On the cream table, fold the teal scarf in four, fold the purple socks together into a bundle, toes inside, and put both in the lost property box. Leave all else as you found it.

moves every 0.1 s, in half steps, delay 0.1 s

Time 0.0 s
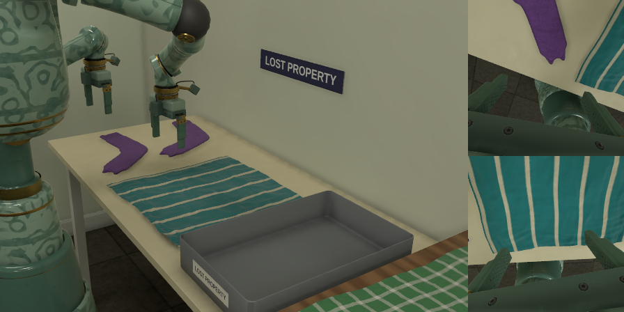C521 R451625597499600500568501427110e473533539 L389619652500600500568500427110e334583609

hold
B501495494
B503484479
R503500497 B506472462
B507465452
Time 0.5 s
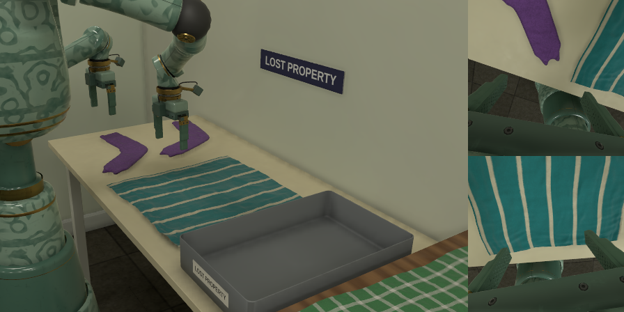C521 R455624592500600500565500424110e475533534 L395619649501600499565499424110e338583608

B506467455
L499498499 B505476467
hold
hold
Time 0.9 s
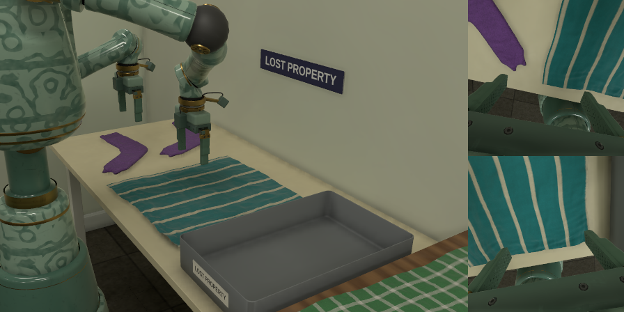C521 R470625571499600501556501417110e482533511 L418619635500600500556500417110e356583602

hold
hold
hold
hold
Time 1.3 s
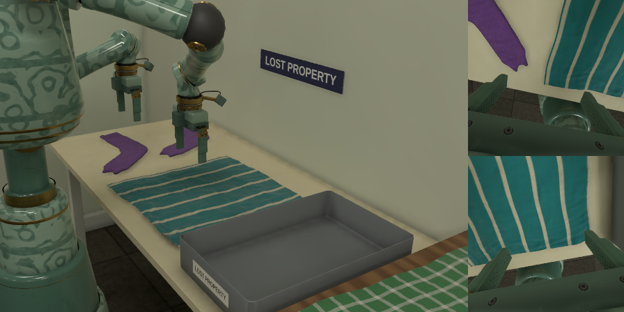C521 R469625572499600500556501417110e482533511 L416619636500600500556500417110e356583602

hold
hold
hold
hold
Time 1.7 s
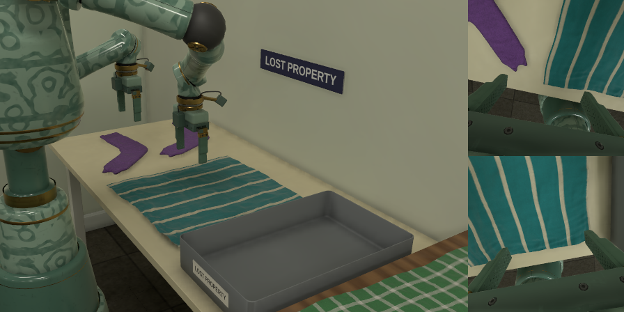C521 R469625572499600500556501417110e482533511 L416619636500600500556499417110e356583602

hold
L509496497500504497500
L528490495500514494500
L554484487500526489500e516494529
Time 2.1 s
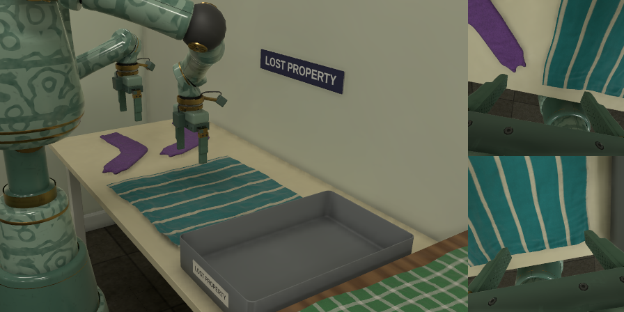C521 R469625572499600500556501417110e482533511 L418618636502600500554499416110e356583602

L577476476499540484500e522492543
L590470466500552483500e530486554
L597466459502562482500e536480563
L593466452502570482500e540472573
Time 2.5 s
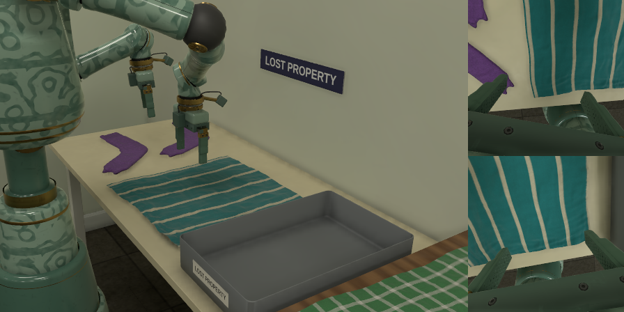C521 R469625572499600500556501417110e482533511 L435613630512599498523495403110e361581610

L582474449503576486500e539464581
L563484456504576490500e539454584
L544496471506574494500e537446587
L526508489507568502500e532438588
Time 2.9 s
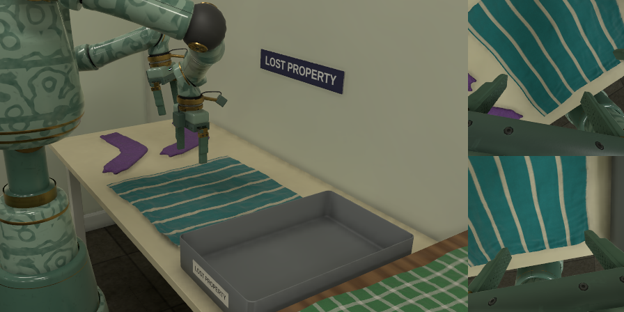C521 R469625572499600500556501417110e482533511 L451609620517598492468498405110e370573627

L508518514508562506500e528432584
L494524539508552509500e518428580
L483524563507542510500e513428574
L476520582507532510500e506428567
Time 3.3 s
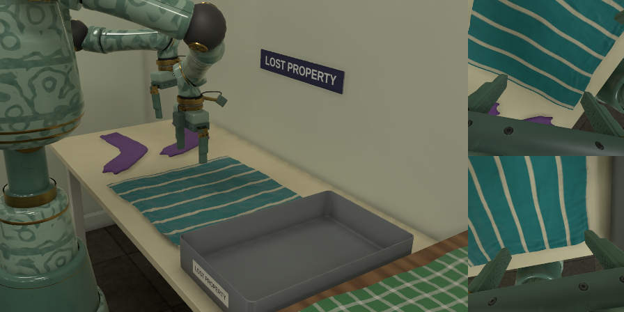C521 R469625572499600500556501417110e482533511 L452613625509599493431501427110e377559644

L474514591507522510500e499432557
L474508594507516507500e498438547
L476504587506510506500e495446538
L479498573504506504500e495456530
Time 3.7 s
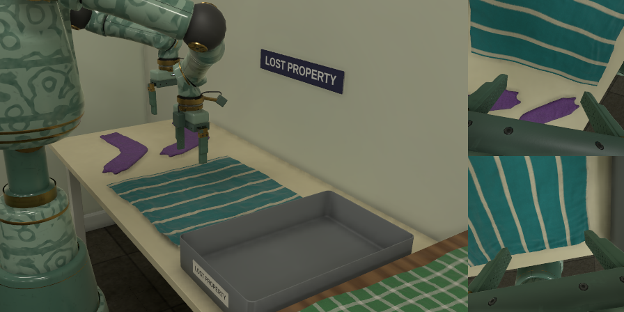C521 R469625572499600500556501417110e482533511 L447616644502600498420500440110e377544657

L485496553e495470521
L489496532503502500500e498482513
L494498514
hold
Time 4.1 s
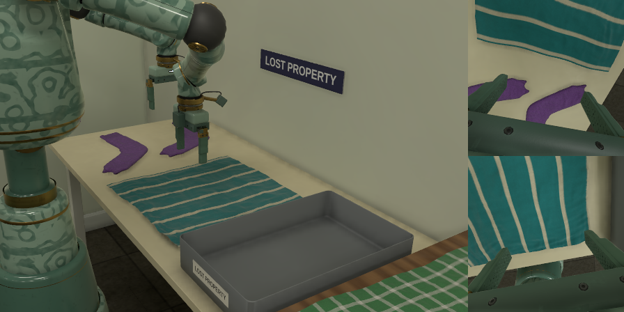C521 R469625572499600500556501417110e482533511 L444616655500600500419500441110e376537661

hold
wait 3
L500498497
hold
hold
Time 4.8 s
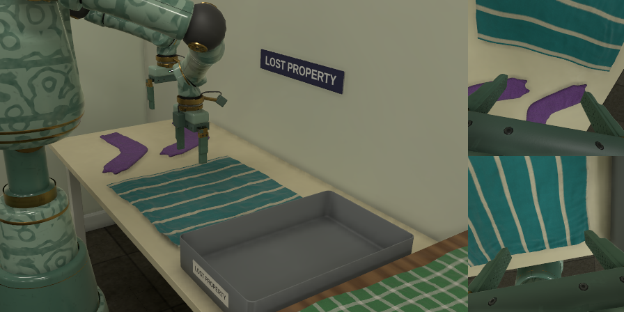C521 R469625572499600500556501417110e482533511 L444616654500600500419500441110e376537662

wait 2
R497498500501502501500
R491498503501504504500
R486500505503508509500e500500500
R479498509505512514500e501498499
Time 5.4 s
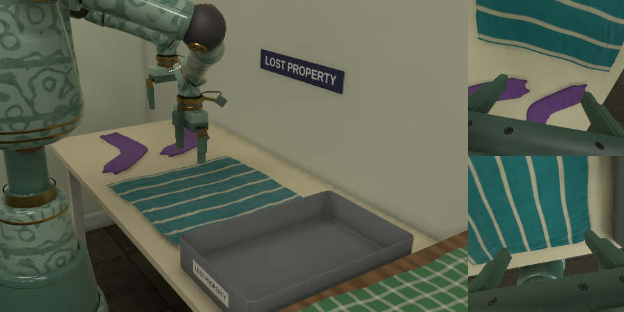C521 R468625573497600501554503416110e482533510 L444616654500600500419500441110e376537662

R473496512507516519500e500500497
R469492516507520521500e500500497
R463490522509526524500e501500496
R460486528511530528500e502500493
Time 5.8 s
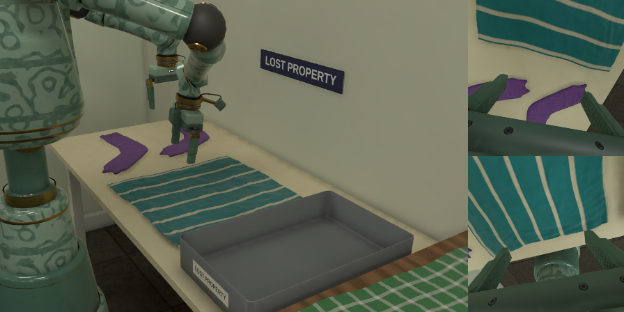C521 R462623576483598507541514410110e482533510 L444616654500600500419500441110e376537662

R460480533512534533500e500500494
R462474542512540536500e500502494
R465468547512546538500e502502493
R471462553512550541500e500502492
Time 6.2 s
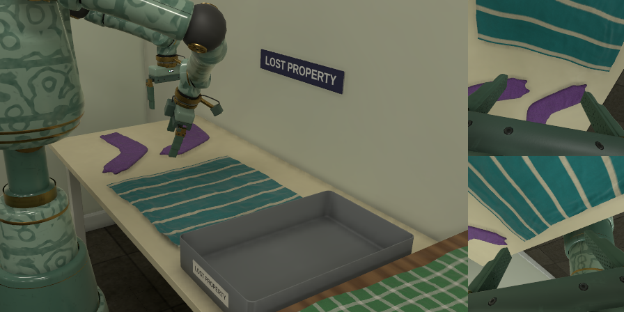C521 R454619584464590523509528404110e482533509 L444616654500600500419500441110e376537662

R479454559513554543500e500502492
R492450563513560546500e500502489
R506446567512564547500e500502489
R524442568510568548500e500502489
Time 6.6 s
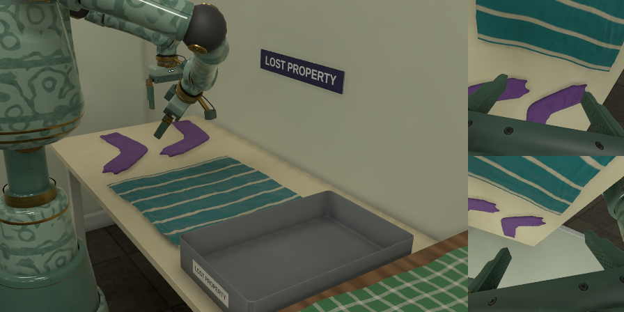C521 R451609597452573549459531414110e483533508 L444616654500600500419500441110e376537662

R541444566508572551500e500502489
R558448561506576552500e500504489
R577452554506580552500e500504486
R591462543503582552500e500504489
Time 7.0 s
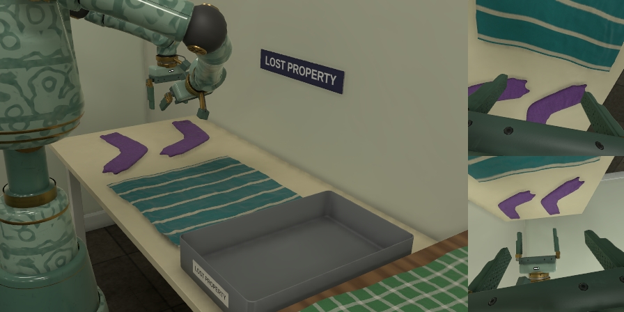C521 R461597611463553576413508452110e483533506 L444616654500600500419500441110e376537662

R604472530502584554500e500502489
R613482516499584554500
R617496498495584552500
R618508481493586554500
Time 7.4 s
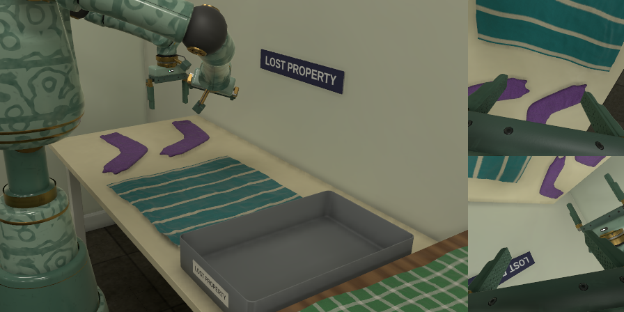C521 R484592617496545589406469511110e483533504 L444616654500600500419500441110e376537662

R611520465492584552500
R600530454491582551500e499506493
R587538441488580551500e497508491
R572544431485576551500e499506496
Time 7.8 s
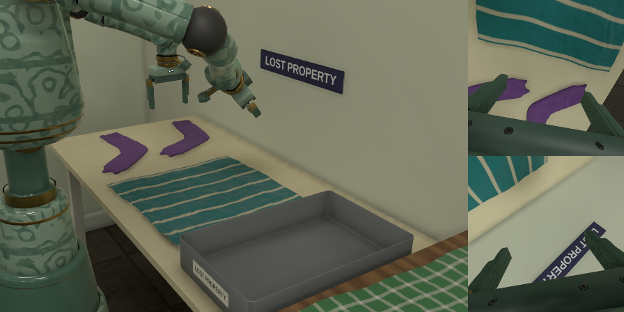C521 R507597609529556577448441562110e483533502 L444616654500600500419500441110e376537662

R557546426484574546500e499504496
R541546422482570545500e499504499
R527544421481564543500e499504499
R516538421478560541500e499504501
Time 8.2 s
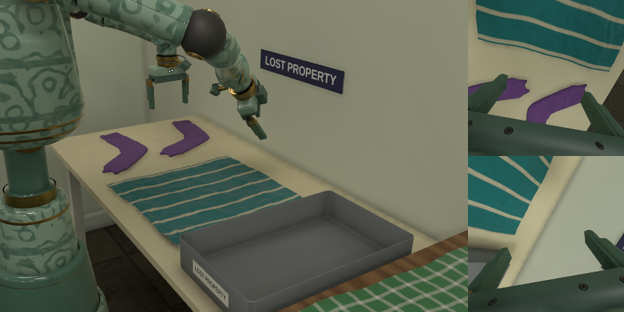C521 R518607593540577550510443581110e483534501 L444616655500600500419500441110e376537662

R503534425477554539500e497504503
R491526431478548538500e497504503
R484520437480542534500e499504504
R480514444481536532500e500502503
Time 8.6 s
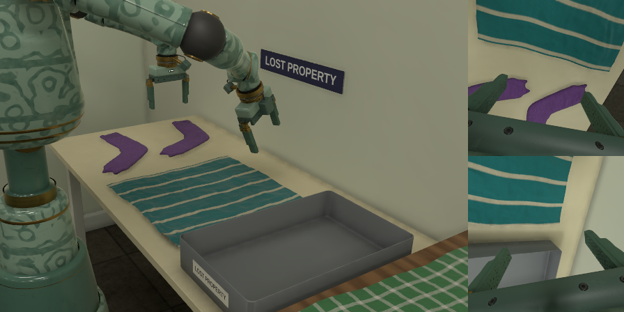C521 R518614577528593522555465576110e482535501 L444616654500600500419500441110e376537662

R478510454482530531500e499504504
R475506463484524527500e497506506
R477502470485520522500e497504506
R479498476490516518500e499502504
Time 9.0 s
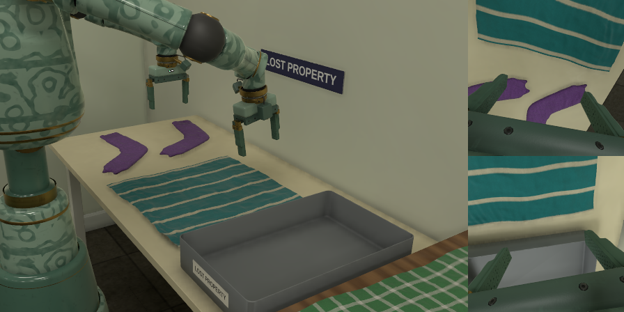C521 R513616568510599506575488565110e482536501 L444616655500600500419500441110e376537662

R483498483493510515500e499502501
R488498487494506511500
R493498493497504506500
R497498497499502501500
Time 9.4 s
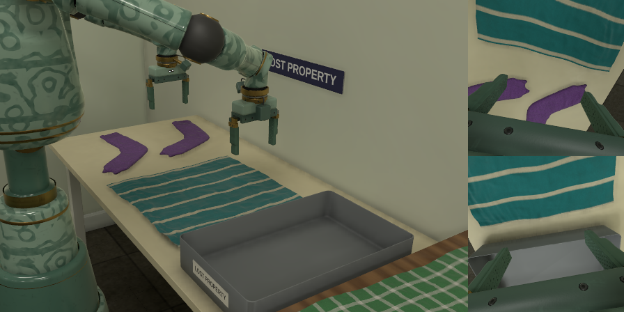C521 R510616564500600500581499559110e482537502 L444616654500600500419500441110e376537662

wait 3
R500498500
hold
hold
Re503506497 Le500504503
Re506510494 L500498500e500508506
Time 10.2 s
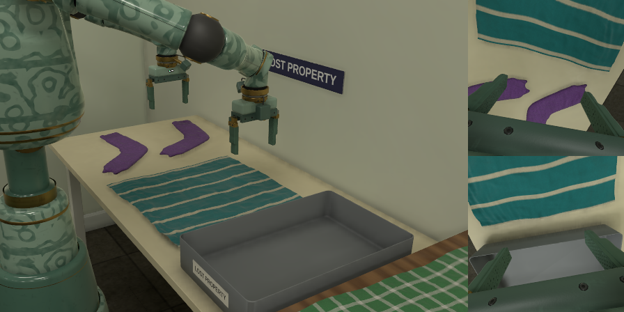C521 R510616564500600500581500559110e482537502 L444616654500600500419500441110e376537662

Re506510494 Le498510507
R500496500e506510494 Le498510507
Re507510493 Le498510507
Re507512493 Le498512510
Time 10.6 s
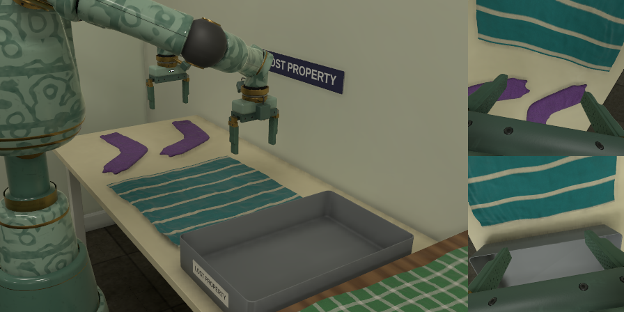C521 R510616564500600500581500559110e483539501 L444616655500600500419500441110e375539663

Re509514492 Le498514510
Re509516492 L499498499e498516510
Re509518492 Le500516511
Re510518493 Le500516511
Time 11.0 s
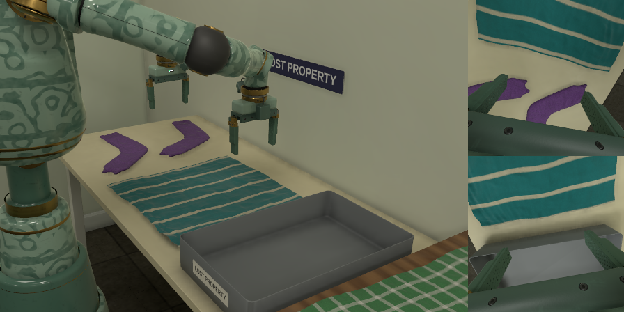C521 R510616564500600500581500559110e484542499 L444616654500600500419500441110e375542665

Re510518493 Le500518511
Re510518493 Le500518511
Re510520493 Le500518511
Re510520493 L499498499e500518511
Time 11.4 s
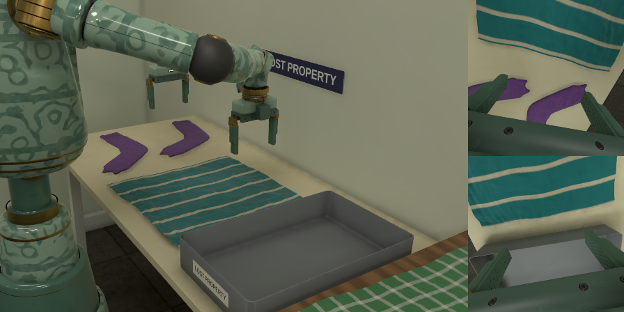C521 R510616564500600500581500559110e486546497 L444616655500600500419500441110e374546668

Re510520493 Le503518511
R500498500e511520495 Le503518511
Re511520495 Le501520513
Re511522495 Le503522511
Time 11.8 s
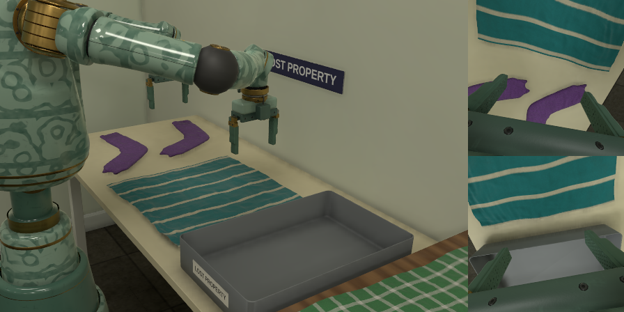C521 R510616564501600500581499559110e489550495 L444616654500600500419500441110e374550671

Re511522495 Le503520511
Re510522496 Le503520511
Re510520496 Le503520511
Re510520496 Le504518510
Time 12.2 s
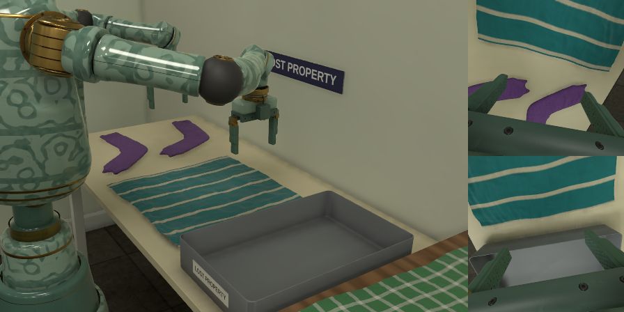C521 R510616564501600500581500559110e491555494 L444616654500600500419500441110e374554673

Re511520497 Le504518510
Re510520499 Le504520510
Re510520499 Le504518510
R499498501e510520499 Le504516510
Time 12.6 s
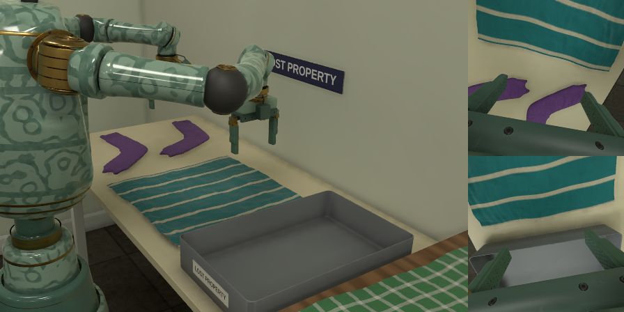C521 R510616564501600500581500559110e493559493 L444616655500600500419500441110e375558676

R499500501501502501500e510520499 Le505518509
Re510518499 Le505518509
Re510520499 Le505518509
Re511520500 Le505518509
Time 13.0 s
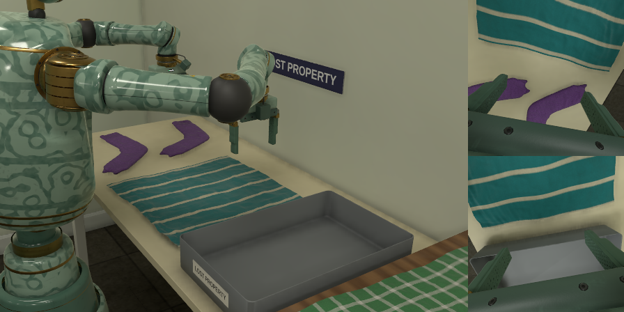C521 R510616564500600501581500558110e495563493 L444616654500600500419500441110e375562678

Re510520502 Le505518509
Re510518502 Le505516509
Re508514503 L499500499e506512506
Re507514502 Le506512506
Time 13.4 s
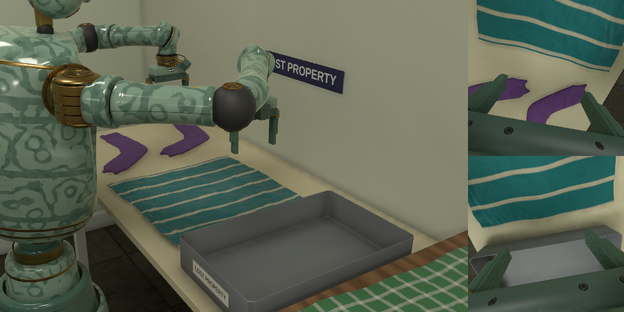C521 R510616564500600500581500559110e497568493 L444616655500600500419500441110e376566680

Re506510503 Le504510504
R499502499e504510501 Le504510504
Re504508501 L500500500e503506503
R499502499 Le503506503
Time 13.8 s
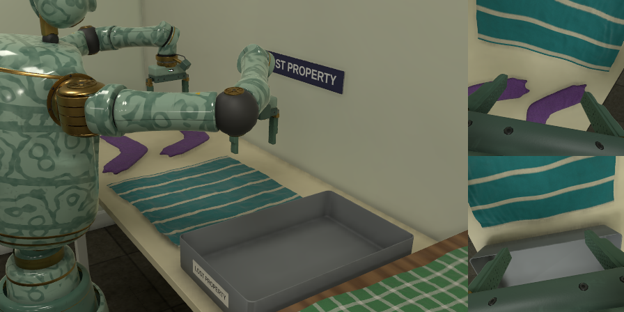C521 R510616564500600500581500559110e499570493 L444616654500600500419500441110e377568681

hold
R500502500
hold
hold
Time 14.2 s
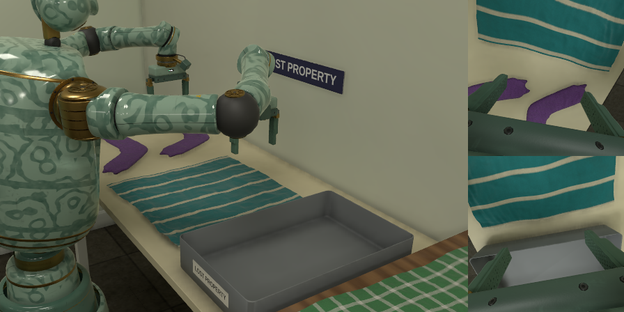C521 R510616564500600500581500559110e499571493 L444616655500600500419500441110e377569681

hold
R497530500500500500486 L506534494500500500486
R499566501500500500465 L510568490500500500465
R500596503 L516596488
